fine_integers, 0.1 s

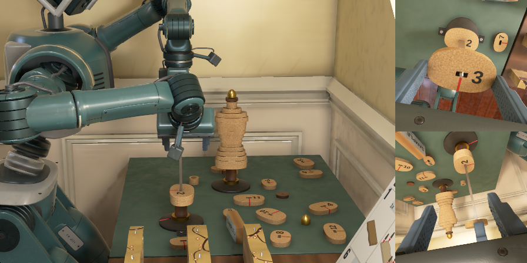R 340 -308 251, 2 73 -68, -100 2 0, 68. L 327 -142 269, 0 0 -100, -4 -100 0, 85. Base. Camera 317 -1600 644, 4 96 -27, 100 -4 0
33981,-30783,25101,-17122,17545,7447,6829,32717,-14167,26936,-31362,567,14,8517,0,0,0

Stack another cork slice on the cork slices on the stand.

33980,-30780,25105,-17128,17556,7459,6828,32717,-14173,25494,-31368,558,24,8326,-4,-1,0
